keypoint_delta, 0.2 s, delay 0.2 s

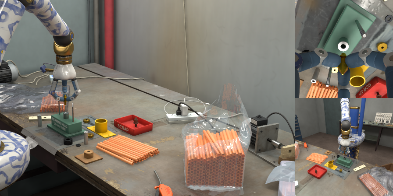R -300 595 1723, 0 100 -1, 76 1 65, 9, tips 0 -13 132, 10 5 132, -11 6 132. Base. Camera 718, 1 32 95, 100 -2 0

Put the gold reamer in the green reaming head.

R500507498508501508494500497t500504498i496498497m506496496 B500500500
